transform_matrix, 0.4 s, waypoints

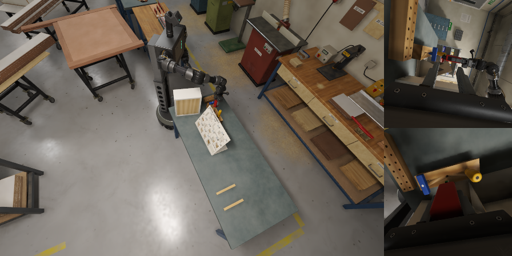R 632 -297 243, -1 -1 -100, 59 -80 0, 42. L 427 -28 186, 79 -61 1, -1 1 100, 40. Base. Camera 611 -1370 1575, -10 47 -88, 96 27 4
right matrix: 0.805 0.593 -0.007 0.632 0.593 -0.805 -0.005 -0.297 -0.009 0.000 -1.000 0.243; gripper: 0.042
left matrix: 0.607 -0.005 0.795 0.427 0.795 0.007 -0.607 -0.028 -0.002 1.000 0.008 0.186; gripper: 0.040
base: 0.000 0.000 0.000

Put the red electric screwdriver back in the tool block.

right matrix: 0.805 0.593 -0.007 0.637 0.593 -0.805 -0.006 -0.290 -0.010 0.001 -1.000 0.242; gripper: 0.032
left matrix: 0.607 -0.005 0.795 0.427 0.795 0.007 -0.607 -0.028 -0.002 1.000 0.009 0.186
